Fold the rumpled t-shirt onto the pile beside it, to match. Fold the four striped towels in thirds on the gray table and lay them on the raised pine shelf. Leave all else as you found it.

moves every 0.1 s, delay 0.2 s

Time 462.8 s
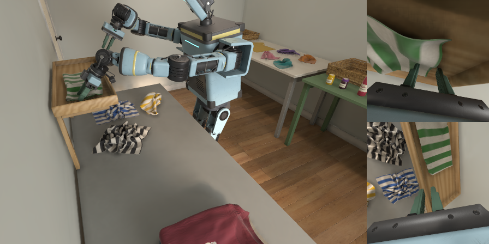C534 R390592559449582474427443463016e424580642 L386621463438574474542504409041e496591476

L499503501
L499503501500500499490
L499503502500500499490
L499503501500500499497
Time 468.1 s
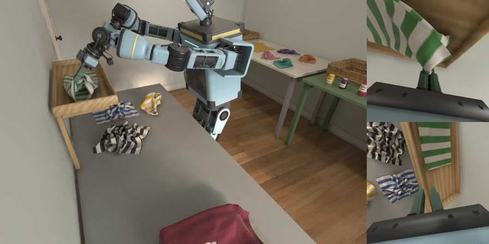C534 R390592559449582474427443463016e424580642 L387598465438574474542503409003e494579482

L500491507
hold
hold
hold
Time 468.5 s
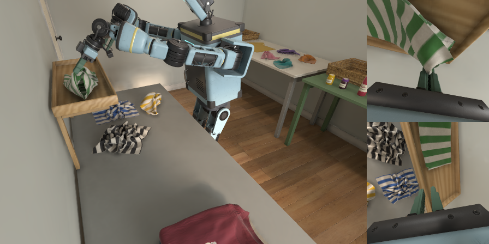C534 R390592559449582474427443463016e424580642 L387593468439574474542503409003e494576484

hold
hold
hold
hold
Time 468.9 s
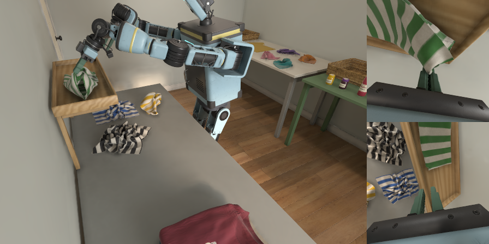C534 R390592559449582474427443463016e424580642 L387593468439575474542503409003e494576484

hold
hold
hold
L501504496
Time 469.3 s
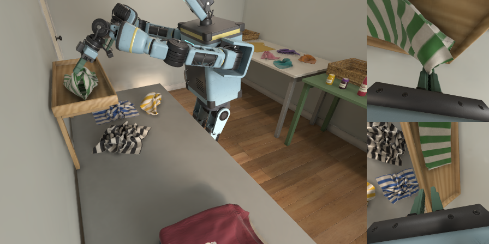C534 R390592559449582474427443463016e424580642 L387593468439575474542503409003e494576484

L503507493e505501491
L503510491e506502490
L503509492e505504491
L503509493e504506492
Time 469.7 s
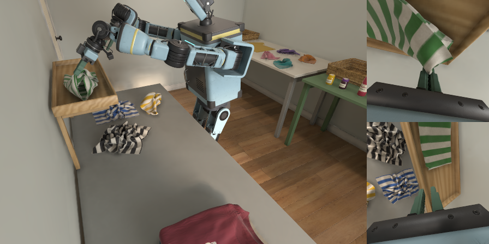C534 R390592559449582475427443463016e424581642 L388596466439575474542503409003e495577481

L503509493e504506493
L502509493e504505494
L501509494
L501510495
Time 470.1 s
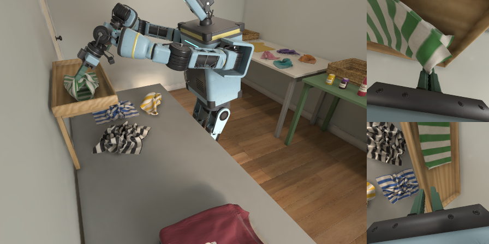C534 R390592559449582474427443463016e424580642 L389599462438574474542503409003e497579478

L501509496
L502509496
L501509496
L501509496
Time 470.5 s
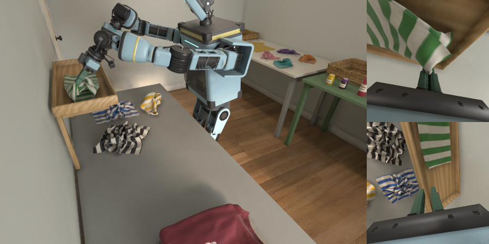C534 R390592559449582474427443463016e424580642 L390603461439575474542503409003e498582476

L501509497
L500509497
L500508497
L500505498
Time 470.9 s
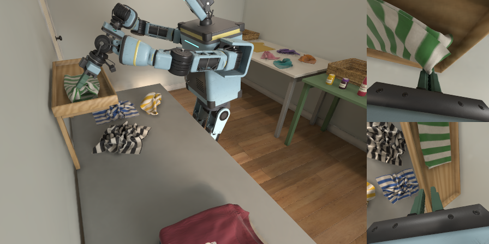C534 R390592559449582474427443463016e424580642 L390607459439575474542503409003e498584475

hold
hold
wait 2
L501507501
L502513501
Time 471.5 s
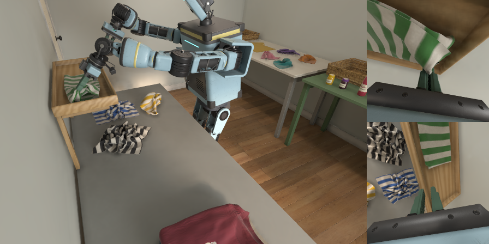C534 R390592559449582474427443463016e424580642 L390608459439575474542503409003e499585474

L502515500
L501513501
L501511501
L501509501
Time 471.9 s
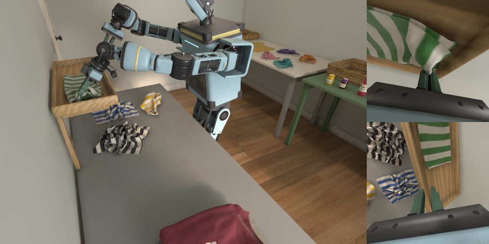C534 R390592559449582474427443463016e424581642 L391614459439575474542503409003e500588472

L501507500
L500505500500500500510
L500503500500500500507
hold
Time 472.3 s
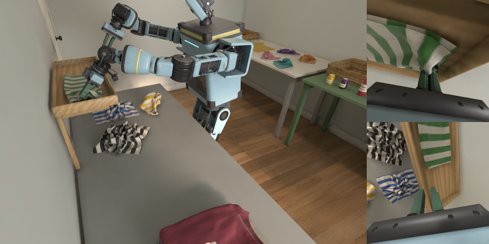C534 R390592559449582474427443463016e424580642 L391617459439575474542503409005e500589471

hold
L500500500500500500510
hold
L500500499
hold
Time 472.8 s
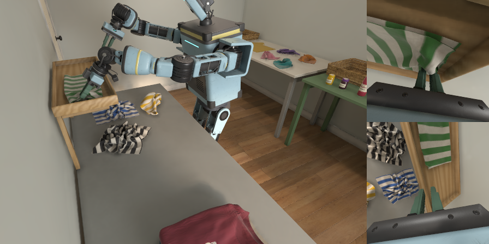C534 R390592559449582474427443463016e424580642 L391618459439575474542503409018e500589471

hold
L501500499
L503499497
L503498497
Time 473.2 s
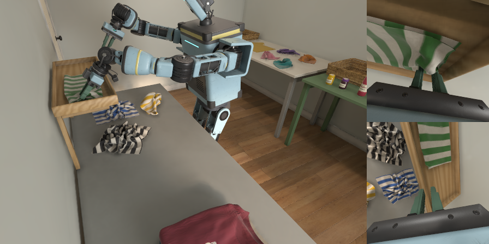C534 R390592559449582474427443463016e424580642 L391618459439575474542503409020e500590471

L503496497
L503491499
L503485501
L503477503
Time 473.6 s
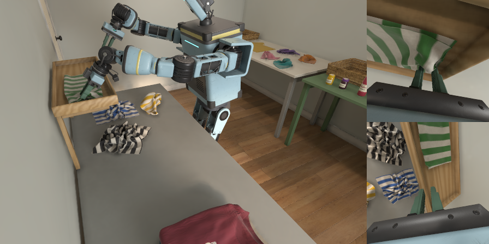C534 R390592559449582474427443463016e424581642 L392616458439575474542503409020e502589470

L503469505
L504461507
L504460508e500476507
L502473505
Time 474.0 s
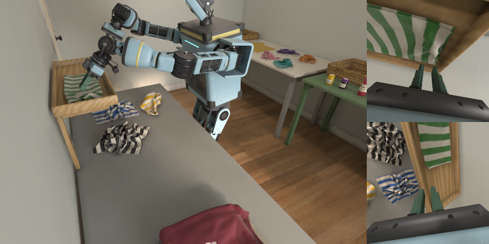C534 R390592559449582474427443463016e424580642 L394603460438574474542503409020e502583471

hold
hold
hold
hold
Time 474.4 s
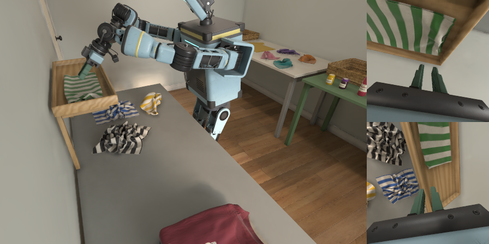C534 R390593559449582475427443463016e424581642 L394596461439575474542503409020e501578473

L501499500
L501509497501499498492
L502525492502499494500
L503535490502498491488
